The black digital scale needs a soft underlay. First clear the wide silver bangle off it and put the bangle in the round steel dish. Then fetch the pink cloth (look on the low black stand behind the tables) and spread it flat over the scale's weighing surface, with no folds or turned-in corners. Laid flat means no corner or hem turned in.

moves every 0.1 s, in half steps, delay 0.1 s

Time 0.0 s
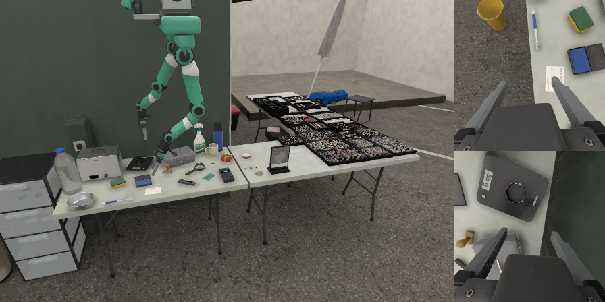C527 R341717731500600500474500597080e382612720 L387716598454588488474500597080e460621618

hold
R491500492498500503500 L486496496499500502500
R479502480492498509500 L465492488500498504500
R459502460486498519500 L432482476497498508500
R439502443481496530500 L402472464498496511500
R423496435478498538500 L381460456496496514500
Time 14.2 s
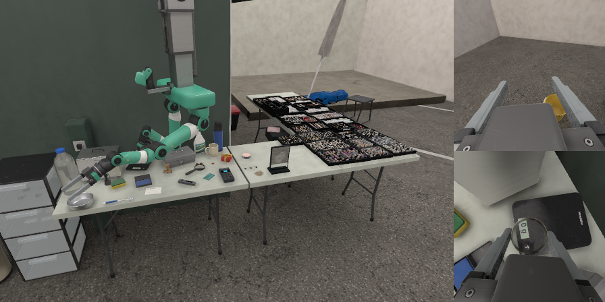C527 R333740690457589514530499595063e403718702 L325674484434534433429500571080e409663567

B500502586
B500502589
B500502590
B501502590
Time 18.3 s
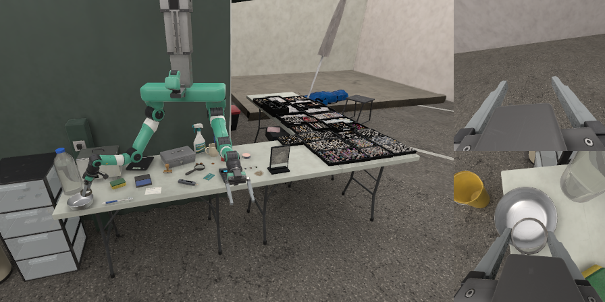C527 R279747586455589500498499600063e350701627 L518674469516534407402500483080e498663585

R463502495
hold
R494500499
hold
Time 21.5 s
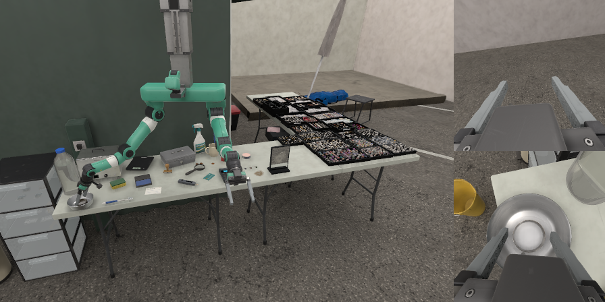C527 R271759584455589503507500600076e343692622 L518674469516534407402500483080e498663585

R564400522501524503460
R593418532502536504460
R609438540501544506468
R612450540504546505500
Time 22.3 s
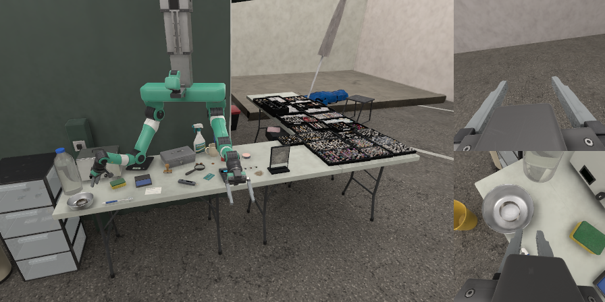C527 R296736592454587519539501592025e357703624 L518674468516534407402500483080e498663585

hold
hold
hold
hold
B499503499
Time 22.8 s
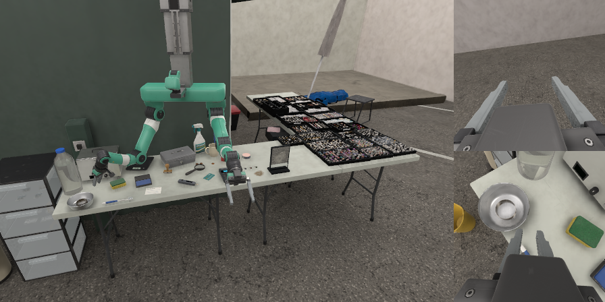C527 R298735593455587521542500591025e359703624 L518674469516534407402500483080e498663585

B497509498
B495517497
B492524496
B490531495
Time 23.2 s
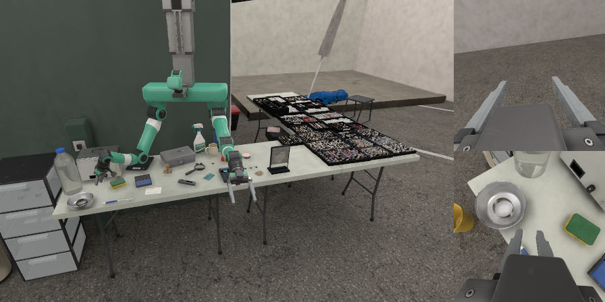C527 R302735595455587521542500591025e361703625 L521674469516534407401500483080e500663586

R502500501 B488537494
B487544493
B485549492
B483555490
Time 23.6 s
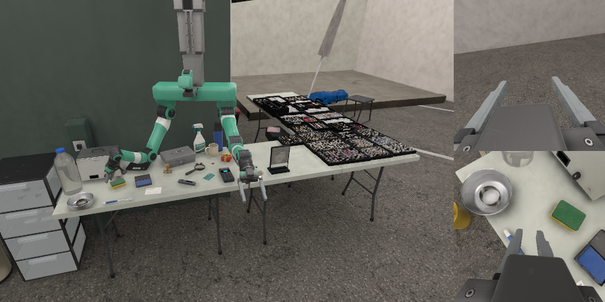C527 R316735602456587522544500590025e375703630 L534674472514534407401500485080e514663589

B481559490
B480564489
B480567489
B479570488
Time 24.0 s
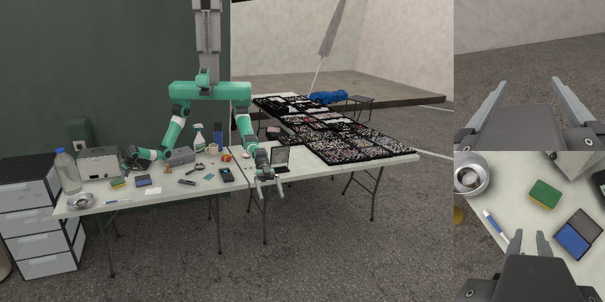C527 R339735612456587523546500589025e398703638 L553674476512534407401500488080e535663593

B478572488
B477574487
B477576487
B477576487
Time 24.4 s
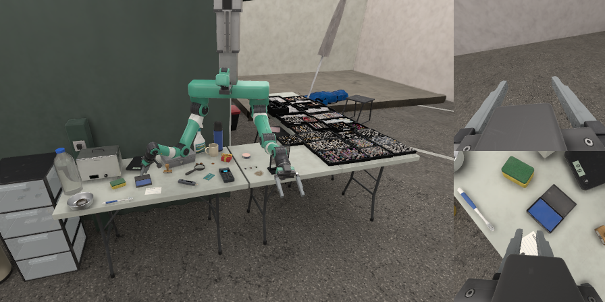C527 R364735622457587524549500587025e426703647 L573675479509534406400500491080e562663597

B477575487
B477573487
B478572488
B479569488
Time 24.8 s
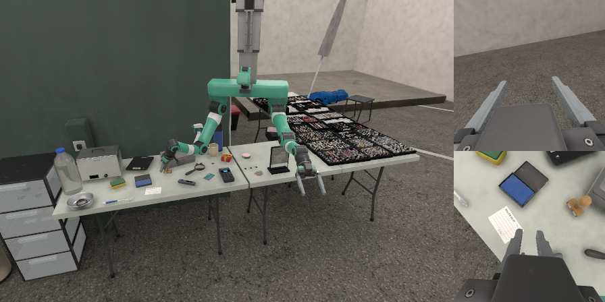C527 R393735632458587526552500585025e457703656 L597674482505534406400500494080e590663600

B480566489
B481562489
B482558490
B483553491
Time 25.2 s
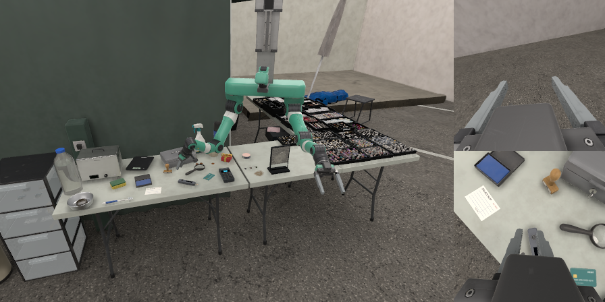C527 R419735641459587527555500584025e484703662 L618674484502534406400500498080e615663603

B485548492
B487541493
B489535494
B491528495
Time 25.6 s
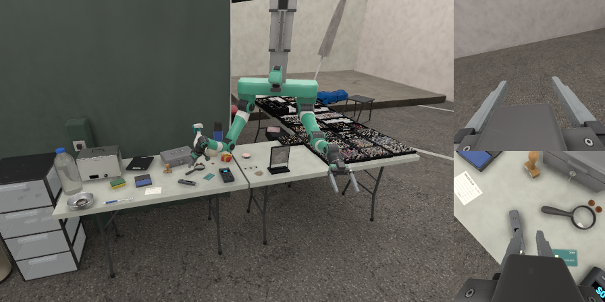C527 R441735647460587528557500582025e504703666 L636674485500534406400500500080e634663604

B493522496
B496515498
B498507499
B497504497
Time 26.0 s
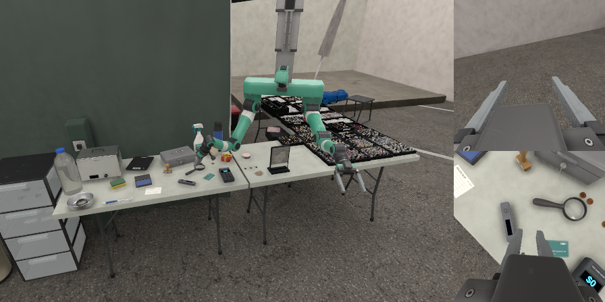C527 R449735649460587529558500582025e513703668 L642674486499534406400500501080e643663604

B492507492
B486515484
B479523476
B472531469
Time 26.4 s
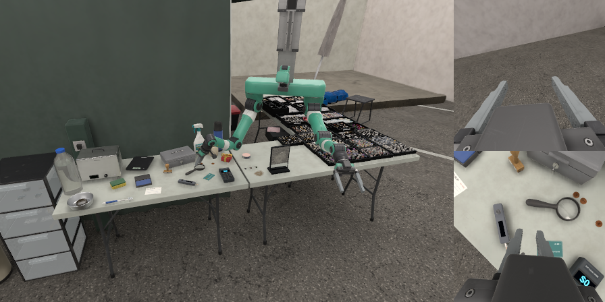C527 R452735656461587530560500580025e517703672 L640674487496534406400500504080e645663605

B465538462
B461543457
B457548452
B454551448
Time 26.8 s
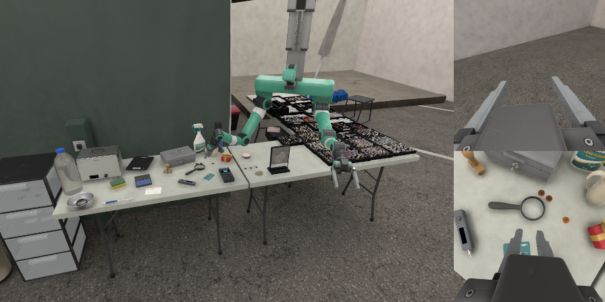C527 R465735678464587533567500574025e532703689 L637674493488534407401500513080e653663610

B452554445
B451556444
B451557444
B452555444
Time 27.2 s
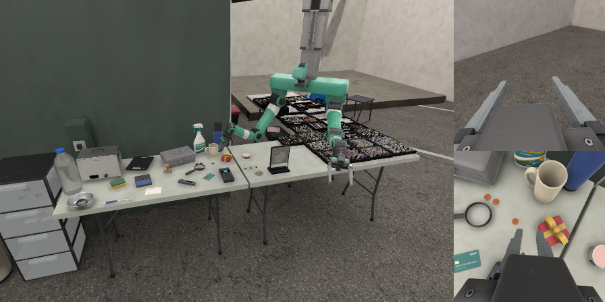C527 R494735715470587539579500562025e558703712 L632675503472534410404500530080e666663615

B454553446
B456549450
B459545455
B464540460
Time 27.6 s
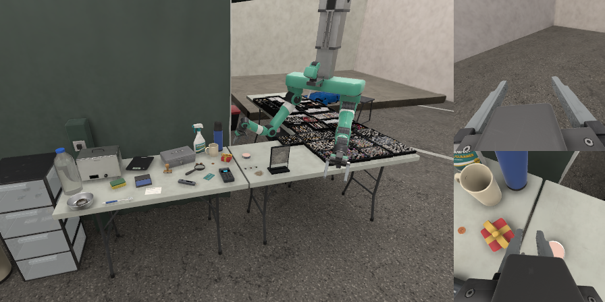C527 R524735742476587543587500549025e587703730 L630674512459534415410500543080e679663618

B469534465
B475527472
B482519480
B489511488
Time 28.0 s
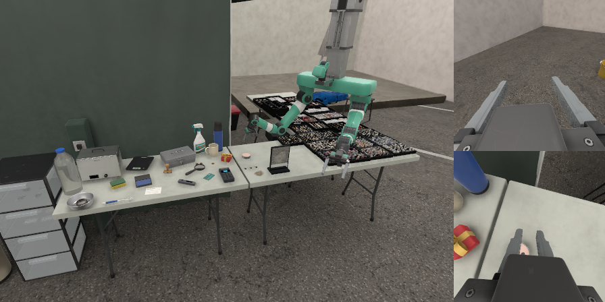C527 R545735757480587545591500541025e609703740 L629675518452534419414500551080e689663620

B496504494
B501496492
B504489483
B506481470
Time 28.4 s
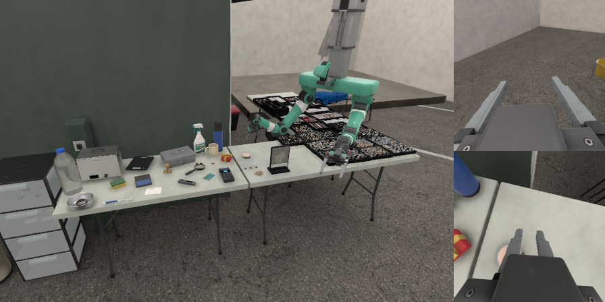C527 R548735760481587545592500539025e613703742 L627674520450534420415500553080e690663620

B508475458
B510468448
B511463439
B512458431
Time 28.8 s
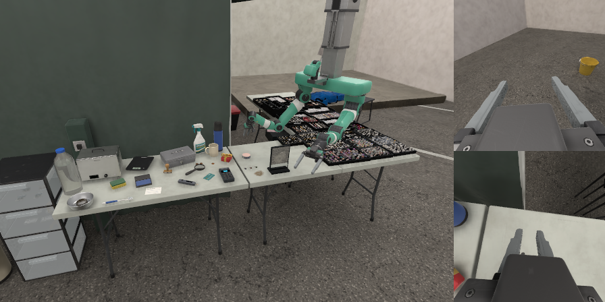C527 R544735779485587547596500529025e607703755 L598674532442534426422500562080e671663625

B512454424
B513450419
B513448416
B514448414
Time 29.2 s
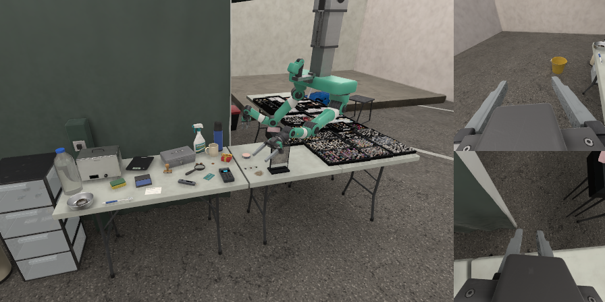C527 R545735824497587549600500506025e601703781 L539674571426534442438500578080e637663641

B514448414
B514449416
B513451420
B512455426
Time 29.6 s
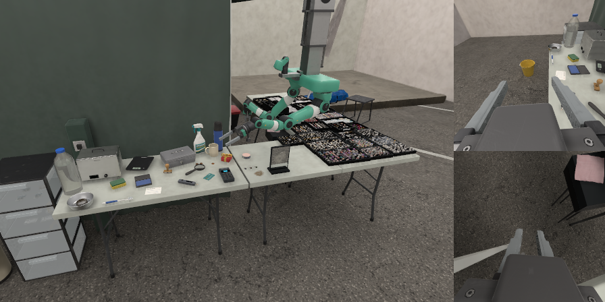C527 R554735862507587549599500485025e600703813 L496674616416534458456500590080e602663668

B511459433
B510464441
B509470450
B508477461
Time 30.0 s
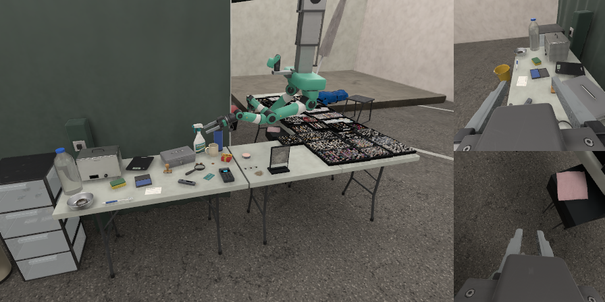C527 R569735895516587546594500467025e606703838 L465674665409534475474500596080e579663696

B506483472
B503490484
hold
hold
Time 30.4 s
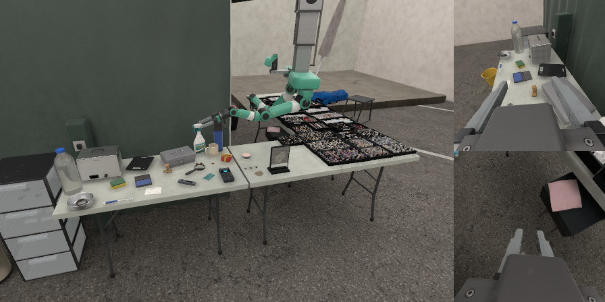C527 R579735910520587545591500458025e609703849 L454674689408534483482500598080e571663709

hold
hold
hold
hold
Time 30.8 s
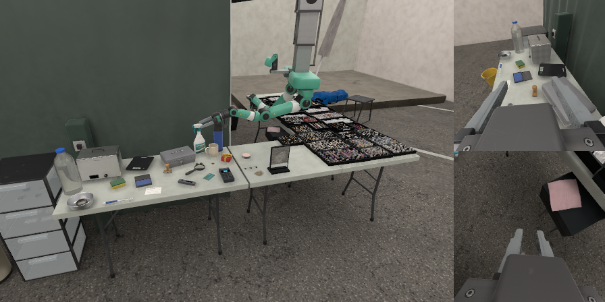C527 R579735909520587545591500459025e609703848 L454674688408534483482500598080e571663709

hold
R500502500 L500504500
R500514500e500514500 L500514500e500514500
R500530500e500530500 L500530500e500530500
R500550500e501548498 L500550500e500548500
